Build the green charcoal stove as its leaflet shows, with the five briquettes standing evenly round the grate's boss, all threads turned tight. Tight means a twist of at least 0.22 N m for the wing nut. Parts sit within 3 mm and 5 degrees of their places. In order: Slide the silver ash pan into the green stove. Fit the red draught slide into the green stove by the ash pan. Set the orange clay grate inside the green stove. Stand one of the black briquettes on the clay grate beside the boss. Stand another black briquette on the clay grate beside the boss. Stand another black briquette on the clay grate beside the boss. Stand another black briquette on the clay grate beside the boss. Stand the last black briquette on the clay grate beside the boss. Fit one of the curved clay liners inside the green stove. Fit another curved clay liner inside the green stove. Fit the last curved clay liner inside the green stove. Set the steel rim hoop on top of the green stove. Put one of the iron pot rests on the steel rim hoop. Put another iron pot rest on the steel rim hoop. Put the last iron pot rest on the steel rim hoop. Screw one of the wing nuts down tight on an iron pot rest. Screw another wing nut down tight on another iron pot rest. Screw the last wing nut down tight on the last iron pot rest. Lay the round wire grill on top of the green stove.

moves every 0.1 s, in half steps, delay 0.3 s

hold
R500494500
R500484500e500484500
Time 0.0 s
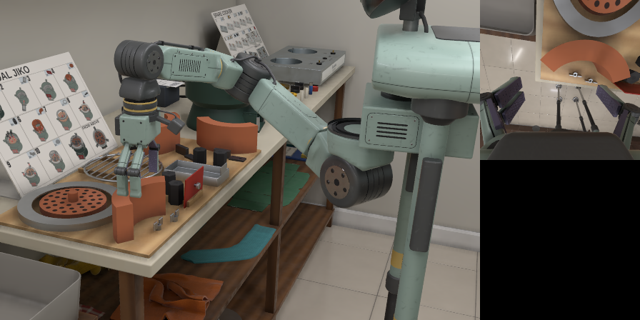C520 R456619535500600500522500598120e507581606

R500476500e500474500
R500480500e500478500
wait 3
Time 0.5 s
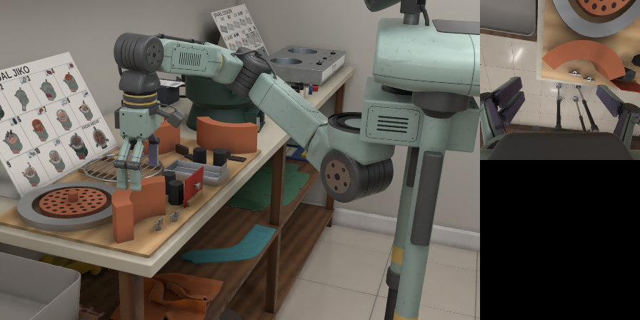C520 R456615535500600500522500598120e507577606

hold
R501480512
R501458526
R502434545
R502424559
R501430579e537478518
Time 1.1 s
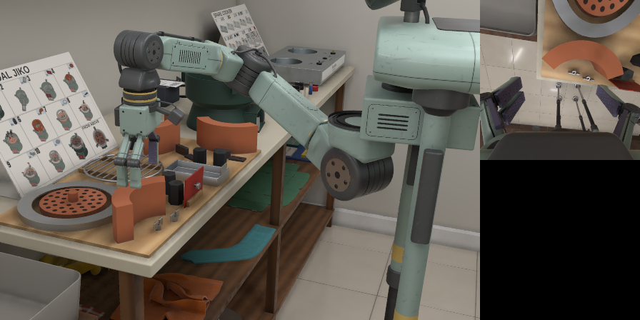C520 R456612537500600500522500598120e509575607

R501442594e543484524
R502456605e544496528
R501470608e544502528
R502476613e551492525
R504478611e557480519
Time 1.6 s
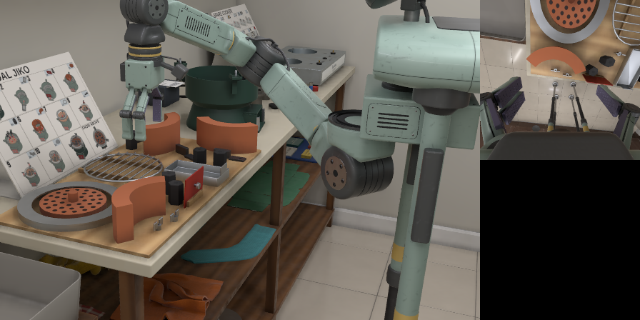C520 R456594558500600499522501598120e519572613

R503478614e554474512
R501480611e545476506
R501480604e537476501
R502480598e528478498
R502486574e517484496
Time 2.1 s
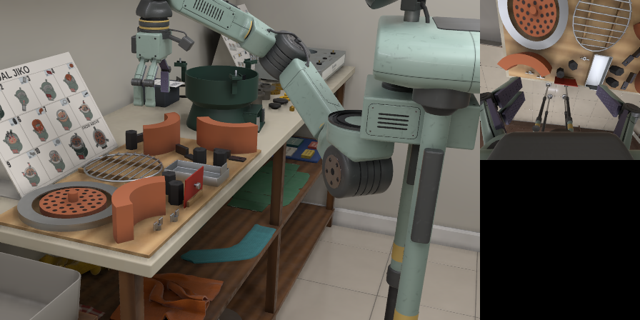C520 R457587591500600499522501598120e533568618

R500492549e509488496
R499496523
hold
hold
hold
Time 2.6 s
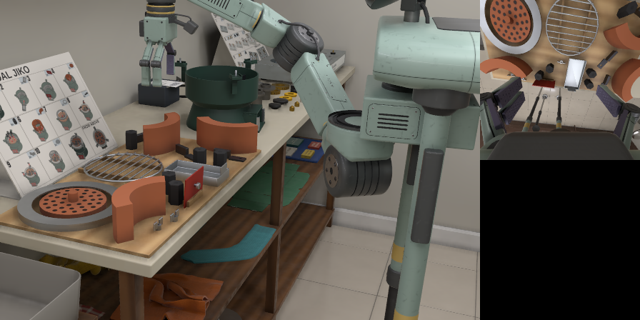C520 R457583609500600499522501598120e537564617

R500500500
B498502495
B491509482
B484516465
B480521456
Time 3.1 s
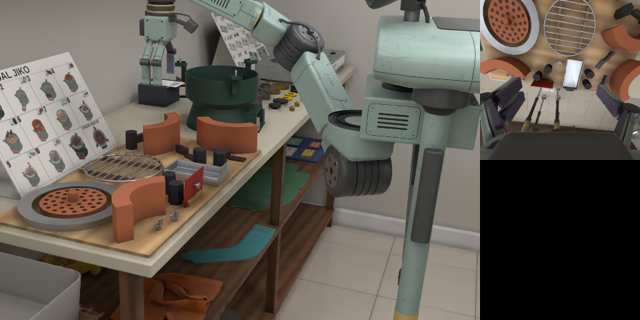C520 R458583609500600500522500598120e538564617

B481519460
B487513473
hold
hold
hold
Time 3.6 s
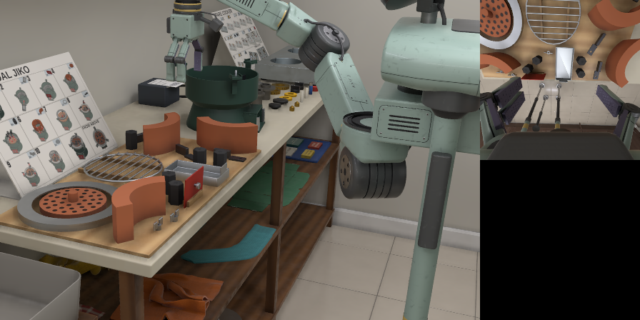C520 R475583619500600500535500594120e556564616

hold
hold
hold
hold
B500498500
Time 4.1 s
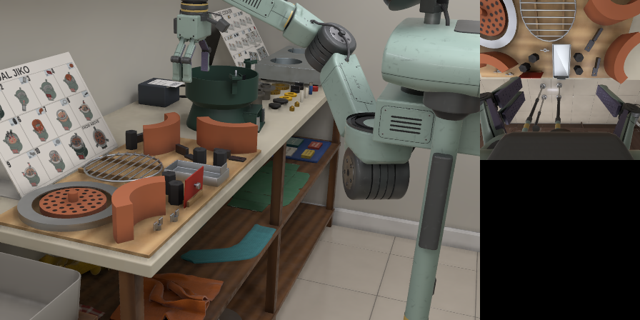C520 R476583619500600500535500594120e556564616

B500492500
B500486500
B500479500
B499474500
B499470500
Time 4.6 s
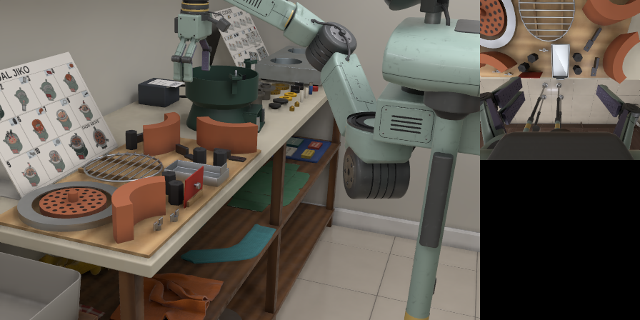C520 R477583622500600500535500594120e557564619

B499466501
B500462501
B500460500
B499460500
B499461500
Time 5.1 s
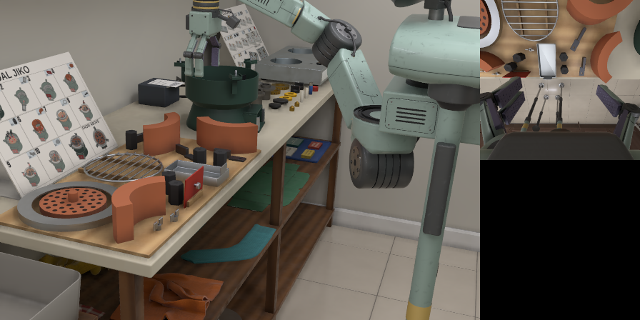C520 R483583638500600500535500594120e563564635

B499460500
B499463500
B500466501
B500471501
B500475500
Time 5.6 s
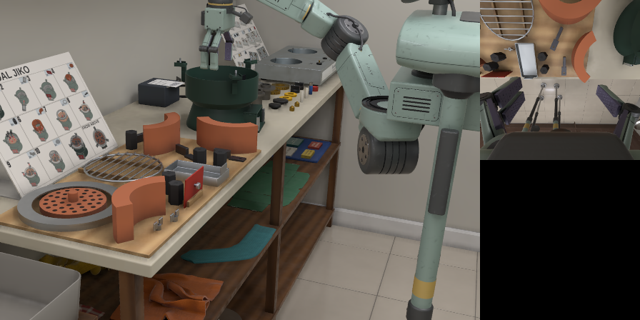C520 R492583660500600500535500594120e571564655

B499480500
B499486500
B500492500
hold
hold
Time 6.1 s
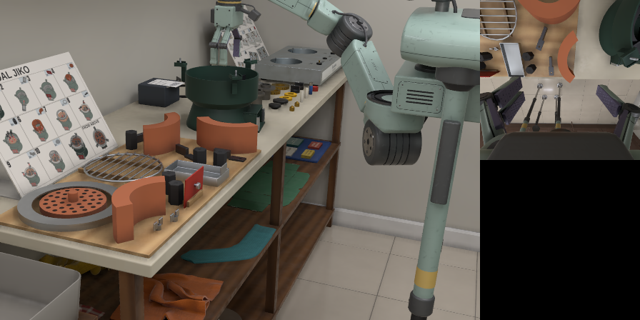C520 R496583670500600500535500594120e576564667

hold
hold
hold
R498516482501500502473
R497532461502500506500
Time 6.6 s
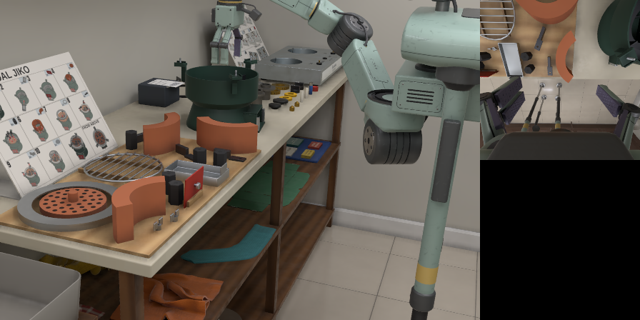C520 R496583670500600500535500594120e576564668

R495552440503500508500
R494564424504500509500e525518515
R493572415502500511500e521516512
R494576410502502511500e515518511
R493576412502502511500e499530516
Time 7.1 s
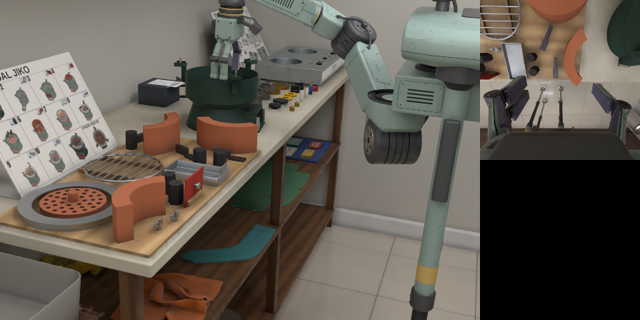C520 R495594658495600503535499594100e580567671

R493576412503500512500e480548521
R492576411502500513500e475542517
R492574411501500512500e471528508
R493572415502500511500e457540508
R495568421502500511500e452540504
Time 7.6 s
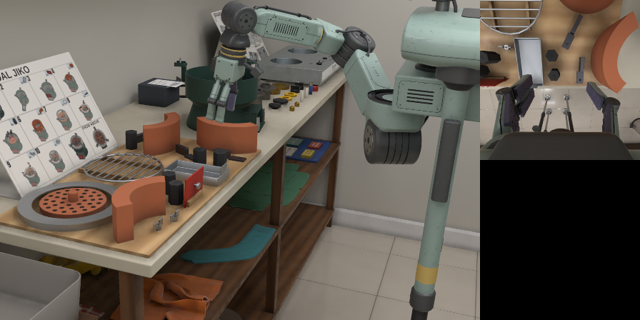C520 R492617632483598507536499593093e578575675

R495552440501500509500
R497534461
R498516482
hold
hold
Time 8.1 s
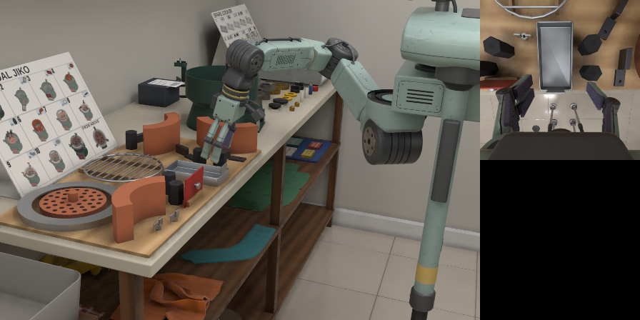C520 R491630616476597509536500593093e568582675

hold
R500516500501500502500
R502536499
R502542499
R500540500
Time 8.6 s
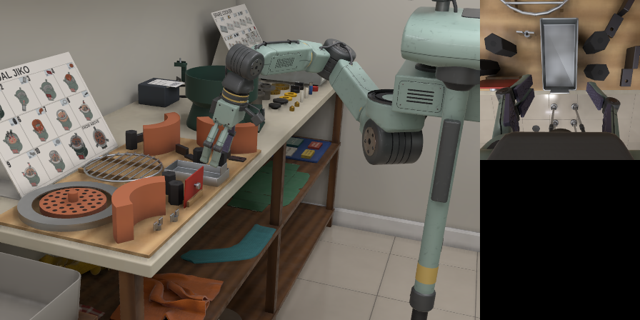C520 R491634615476597509536500593093e568583675

R500536500
R501530502e502508503
R500516500
hold
hold
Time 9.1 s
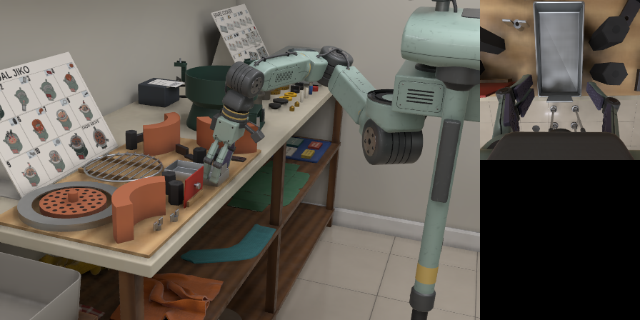C520 R491643615476597510536500593093e567587676

hold
R500500500500498500473
hold
R500500500500500500500
hold
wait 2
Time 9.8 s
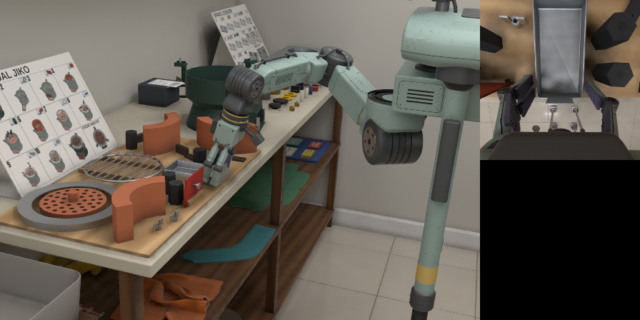C520 R491643615476597509535500594085e567587676

hold
hold
R501486502
R501460502
R507430510
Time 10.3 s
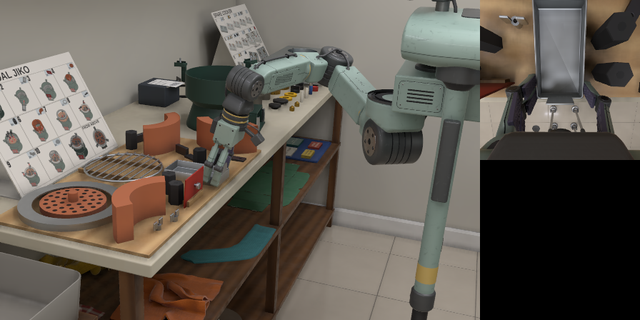C520 R491643615476597509536500593078e567587676

R519408528499500498500e536470500
R535410554498498497500e563478508
R551434579499496496500e586500516
R563454595499496496500e597520518
R567466602499496496500e599528514
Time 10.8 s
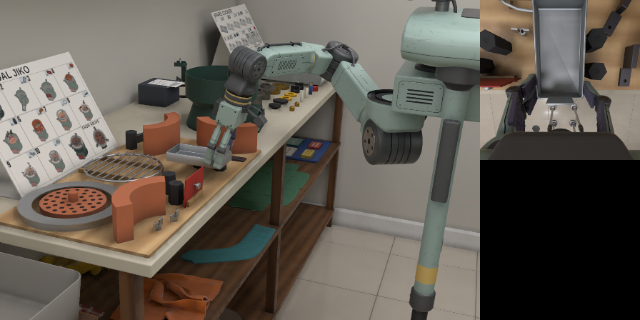C520 R494627619477597508535501594077e575582677

R570474605498496494500e604522506
R572484608500496493500e609504493
R571490607501496494500e605498484
R570492605499498496500e600490475
R571494607498498494500e591492474
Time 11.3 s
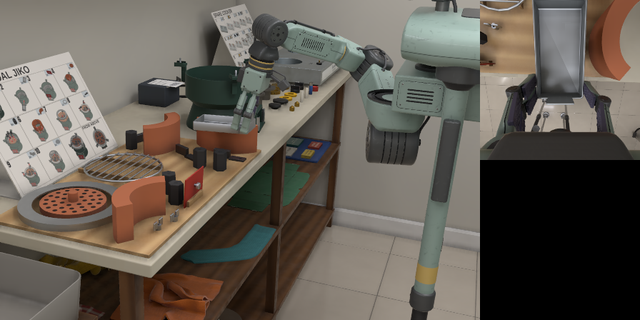C520 R512616646480598505531501595077e604587679

R571496607501496494500e575488471
R572500608501496494500e565500475
R572500608501496494500e553496475
R570504605501496494500e544488475
R570506605501496494500e534498482
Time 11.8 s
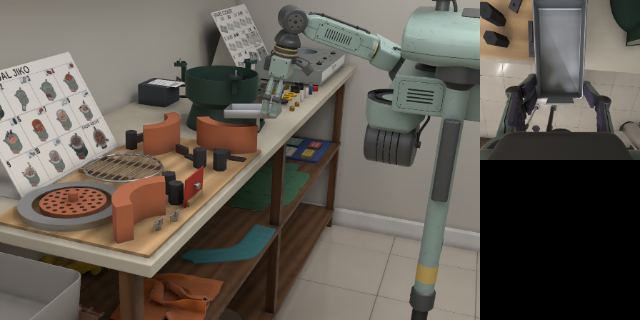C520 R531615675485599504527501596077e627586672

R571508607501496494500e519508492
R571510607498496494500e513496491
R571510607500496493500e508482490
R570508605e499490498
R553516595502498496500e488504508
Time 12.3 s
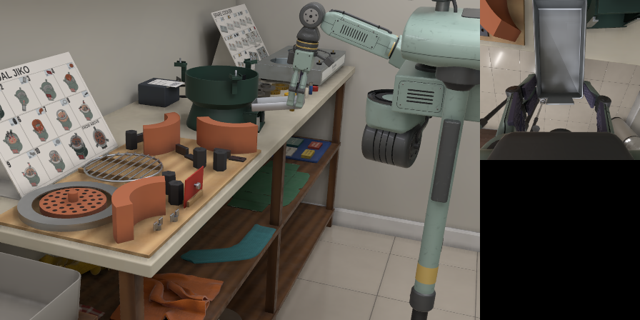C520 R553617707491600501523501597077e634585668

R524530573501498494500e475512517
R496536544503498493500e472512519
R480534521e477512516
R478524507502500499500
R487512502
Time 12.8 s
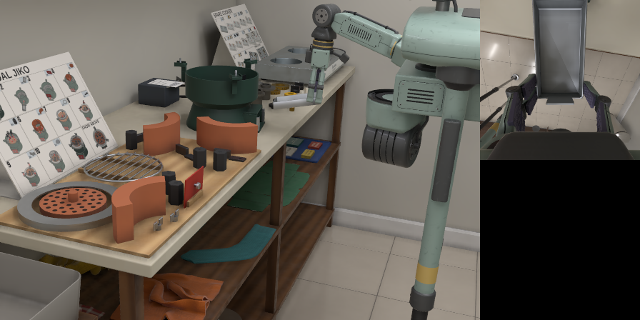C520 R564622729495600500521501598077e630586671

R497502499500500500500
R500498500
hold
hold
R487508502
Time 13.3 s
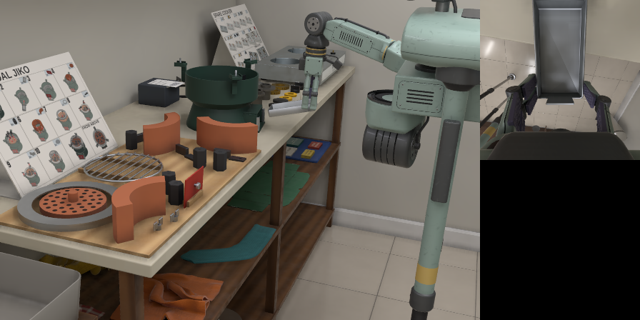C520 R561626730497600501520500598077e628588672

R472518505
R467524505
R470524506
R466522507
R458520509502500503500e472504512
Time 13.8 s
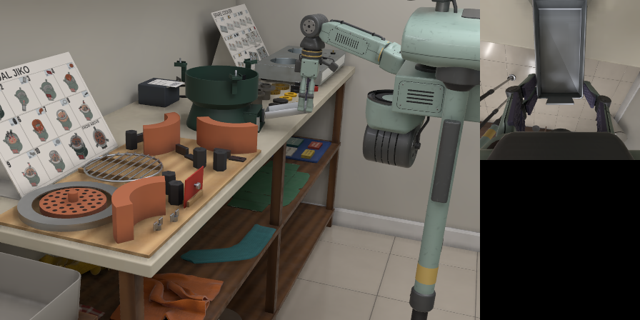C520 R556629731497600500520500598077e625589674

R451518510502500506500
R451516510502500506500
R454516510503500508500
R451516510501500509500
R454514510501500509500
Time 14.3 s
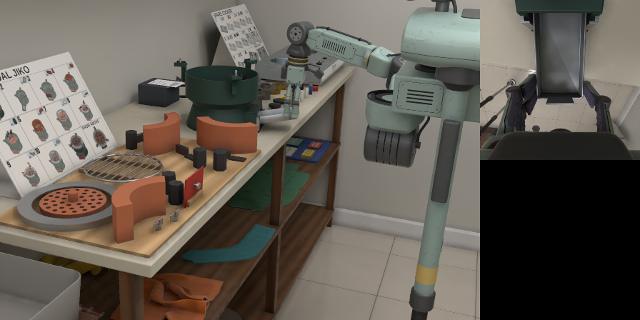C520 R544635734494600501520500598077e617592678

R455514509504500509500e478506507
R466516507505500514500
R479518505504500517500
R489522505502500518500
R494522502504500517500
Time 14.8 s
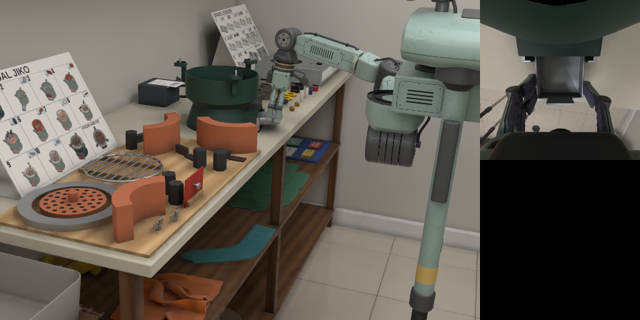C520 R532640736486599503520500598077e611596680

R497514499502500511500
hold
hold
R500500500500500500512
hold
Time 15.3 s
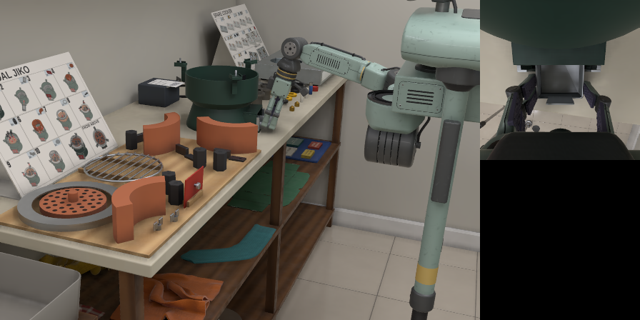C520 R530644737475597505520500598077e616602679

hold
hold
R500498500
R502486499
R503468498
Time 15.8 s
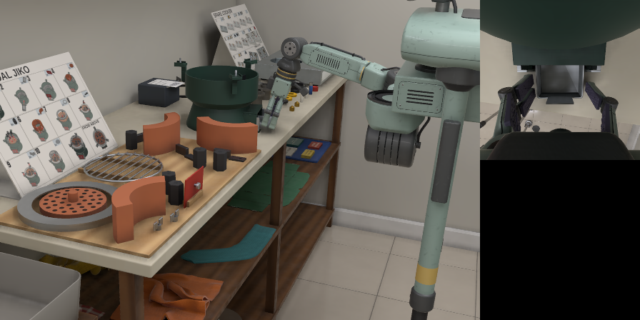C520 R530644737475597505520500598090e616602679

R506452498
R509444499e498468497
R506454498500498500500e498470497
R504470499
R503486501
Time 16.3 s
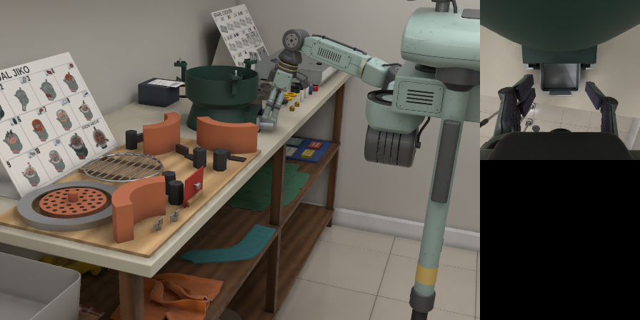C520 R532634736475597505520500598090e616597679

R500496500
hold
hold
R504500499494514499460
R511500498486532497460
R517500496478546500460
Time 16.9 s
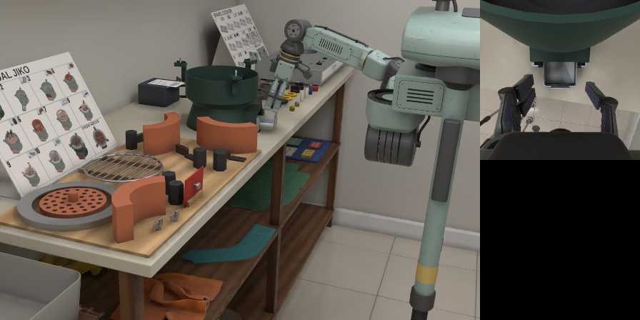C520 R532630736475597505520500598090e616595679

R518500495474556501460e503496498
R519500496472562505460e511494495
R518500495472564509460
R521500495475562513460
R518500495476564514460
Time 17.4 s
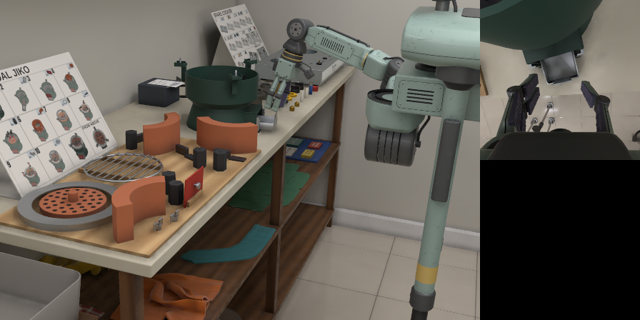C520 R536630735474597497560519578063e617594678

R519500496478564517460e552516484
R518498498480564521465e560518478
R518498498483566524500e571518469
R515502497485562525500e569524467
R504518499490552521500e554526473
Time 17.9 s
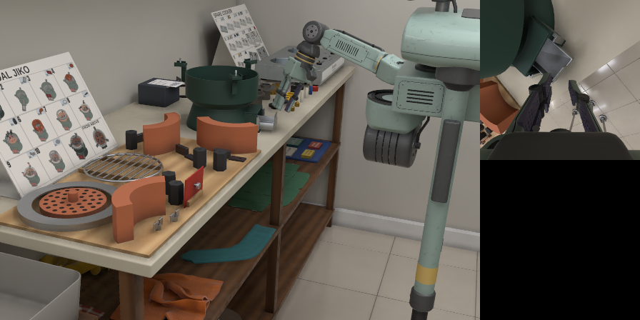C520 R541630734457590497587542524017e630598674

R491536504494538516500e535526481
R476546507497520509500
R464542508
R451528510
R445510511
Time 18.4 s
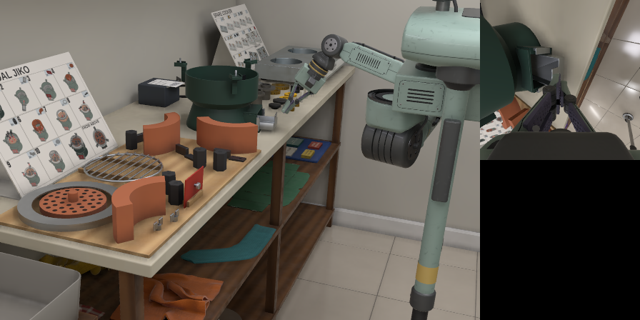C520 R542635734444582511581557484000e641605669

R444502510e459488521
R449498511e460488520
R460498508e467494515
R472500505
R487500502
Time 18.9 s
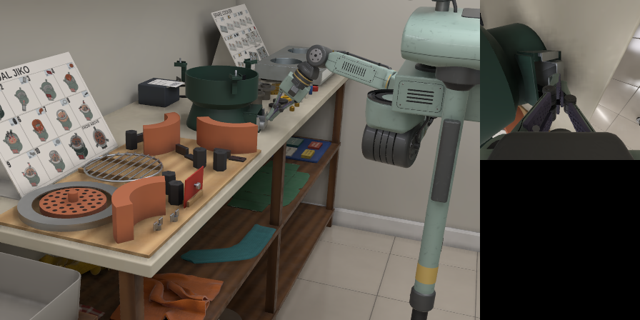C520 R527640737444582511580557484000e630605675

R498498501
R518496498
R537490494
R546474490
R544462489
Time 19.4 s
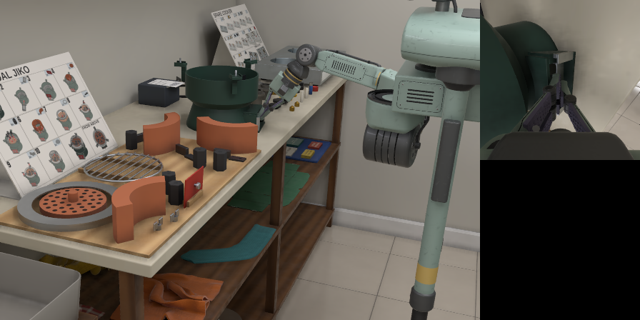C520 R524640738444582511580557484000e629605675

R525472495
hold
hold
hold
R508494497499486496540e492490503
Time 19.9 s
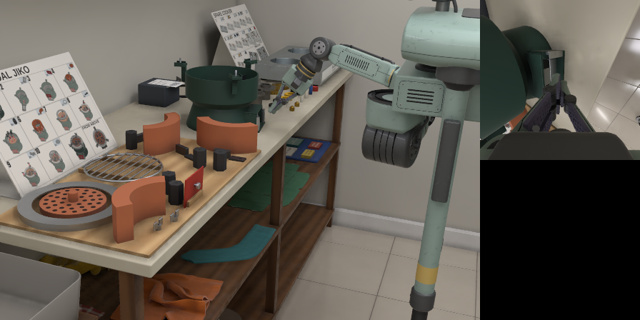C520 R533633736443582511580558484000e635603672

R518488495499468488540
R532482493500450483540
R538478488501436477540
R541472486505428475540e445466518
R539470478507426475540e452458511
